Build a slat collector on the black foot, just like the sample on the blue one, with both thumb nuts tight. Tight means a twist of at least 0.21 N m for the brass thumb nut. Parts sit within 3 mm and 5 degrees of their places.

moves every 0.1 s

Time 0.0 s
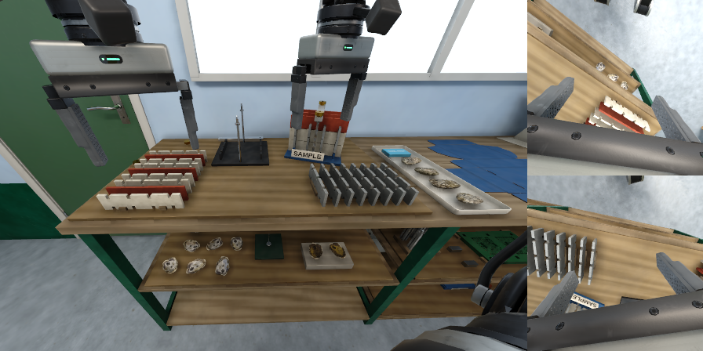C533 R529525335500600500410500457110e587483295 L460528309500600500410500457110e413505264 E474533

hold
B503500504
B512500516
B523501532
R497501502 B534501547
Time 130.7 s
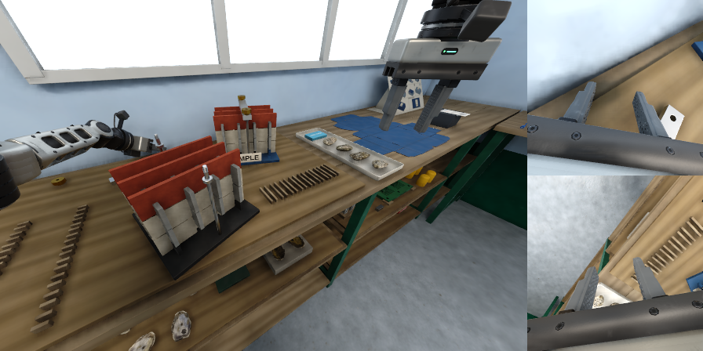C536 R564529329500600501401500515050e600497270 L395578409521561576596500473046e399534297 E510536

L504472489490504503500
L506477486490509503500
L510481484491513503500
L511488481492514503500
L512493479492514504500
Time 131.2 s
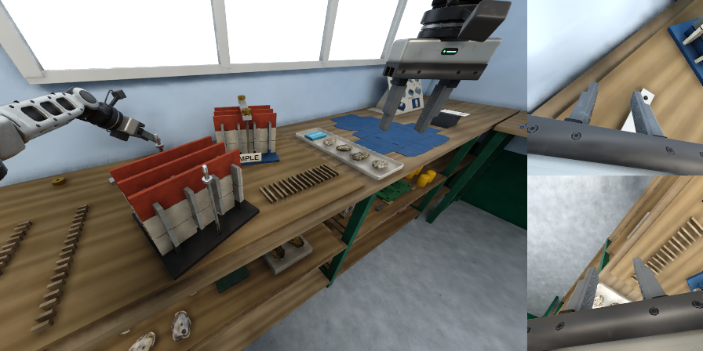C536 R564529329500600501401500515050e600497270 L399566401529574561590500457046e399526297 E510536

L512501477492514504500
L511508477493513505500
L509515479493513505500
L508518482493514505500
L505519488494512504500
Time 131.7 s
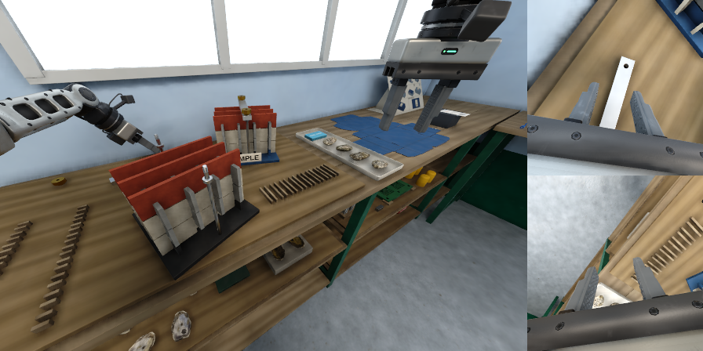C536 R564529329500600501401500515050e600497270 L405571390535584542576500435046e397525296 E510536

L503517494496509503500
L502510498
hold
hold
L499509500500500501500e501499501
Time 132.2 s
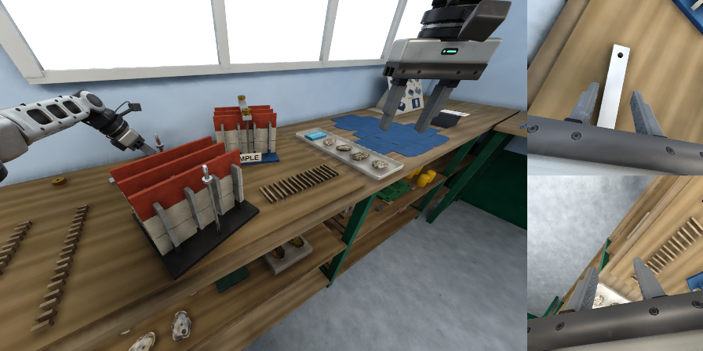C536 R564529329500600501401500515050e600497270 L406576388536586536571500429046e399527297 E510536

L499518500
L499520500
L499518500
L500511500
hold
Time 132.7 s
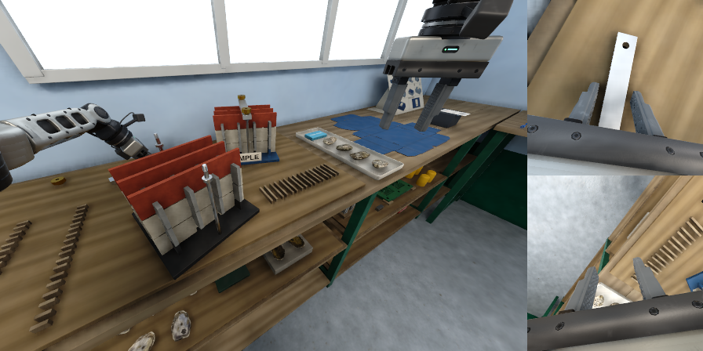C536 R564528329500600501401500515050e600497270 L405584388535587536571501429046e400529298 E510536

hold
L500500500499500500500
hold
hold
L499500500500500500460
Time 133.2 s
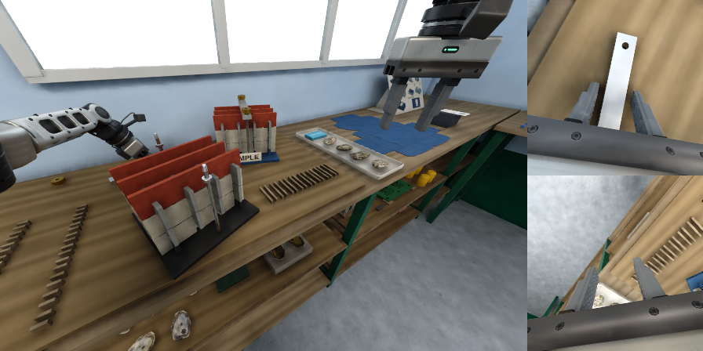C536 R564528329500600501401500515050e600497270 L405584388535587535571500429046e400530298 E510536

L499500500500500500460
L500500500500500500466
hold
L500497499500501500500
L500484497500504500500
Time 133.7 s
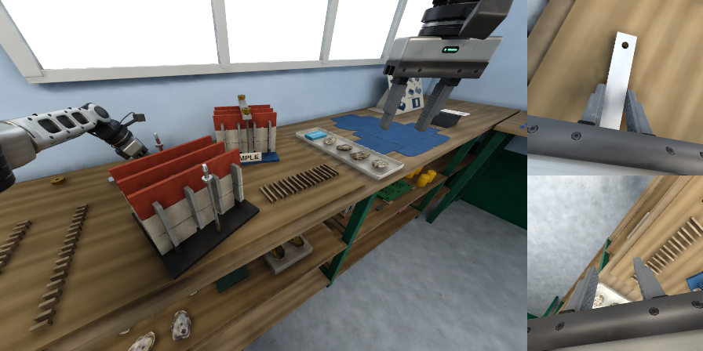C536 R564528329500600500401500515050e600497270 L405583388535587534570500428028e400529298 E510536

L501468495500508500500
L504456490500512500500
L507452484500516500500
L511452478500518500500
L515454475500519499500
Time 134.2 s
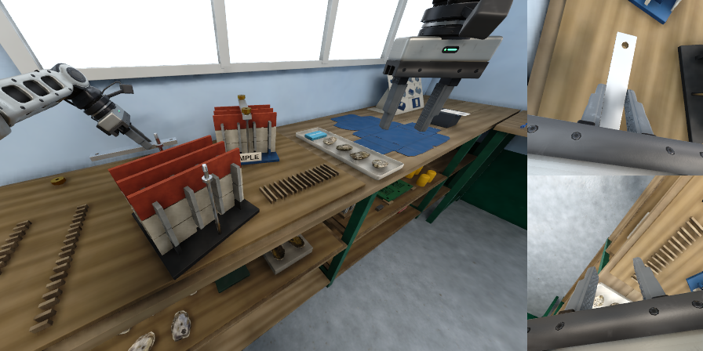C536 R564528329500600500401500515050e600497270 L409560380543587524548500412028e399521297 E510536

L519457473500519500500e494479490
L522459471500519500500
L524461469500518500500
L525464468499518500500
L526466467499519500500
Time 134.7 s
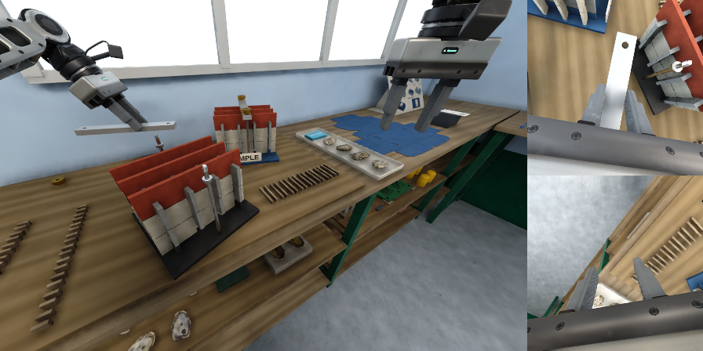C536 R564529329500600500401500515050e600497270 L421539364549587508515500401028e396513291 E510536

L527467466500519499500
L528468465500519500500
L530470465499519500500e501487494
R500500500 L532473465499519500500
L534476465500519500500
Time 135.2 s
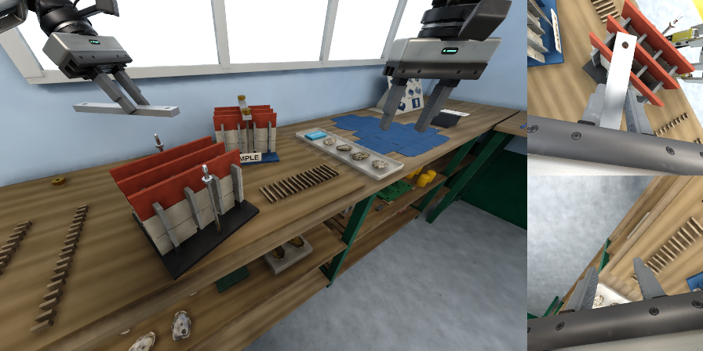C536 R564529329500600500401500515050e600497270 L437524345549587491480500402028e395507287 E510536

L537482466500518500500
L540488466499518500500
L541497468499519499500e506495503
L541506470499519499500e506497504
L535517475500517500500e505502507
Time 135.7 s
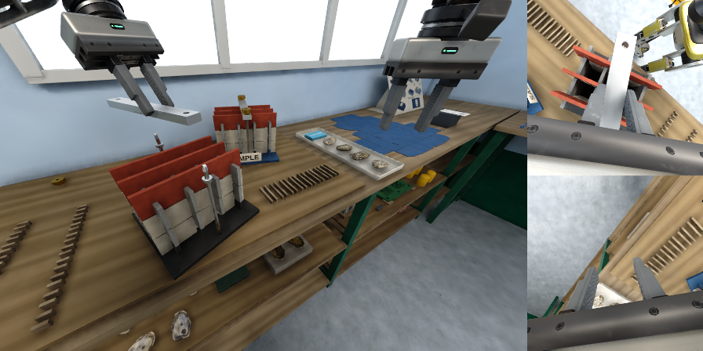C536 R564529329500600500401500515050e600497270 L458522328543587474448500415028e397504288 E510536

L527526481500515500500e503506507
L516530489500512499500e500509505
L507528495499508499500
L501517498500504500500
L500506500
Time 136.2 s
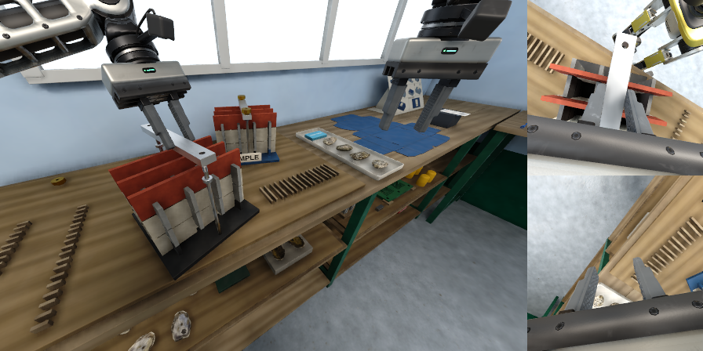C536 R564529329500600500401500515050e600497270 L464534323538587468435500424028e397508290 E510536

hold
hold
hold
L500501499499501500500
L501503499499503500500
L501504500
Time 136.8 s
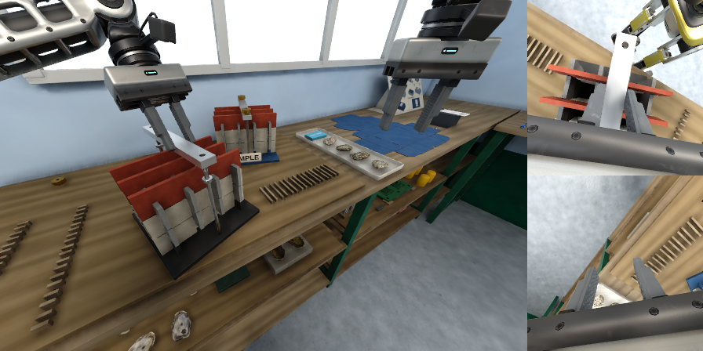C536 R564529329500600501401500515050e600497270 L464535323538586466433500425028e398509291 E510536

L500505500
L499505499
L500505500
L500505500
L500505500
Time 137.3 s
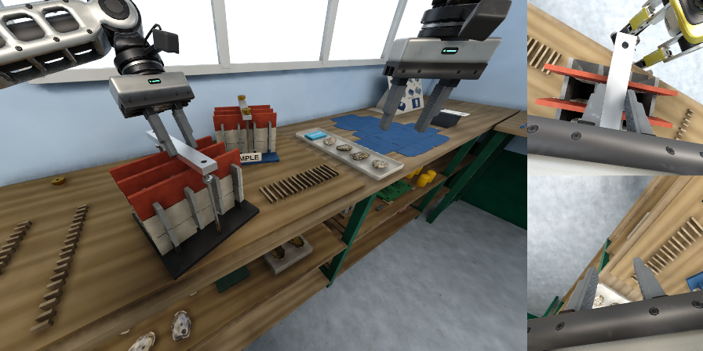C536 R564529329500600501401500515050e600497270 L464538323537586466433500426028e397510291 E510536

L499503499501499501500
L499501498
L500499499500499500500
L501499500499500500500
L502499501499501500500
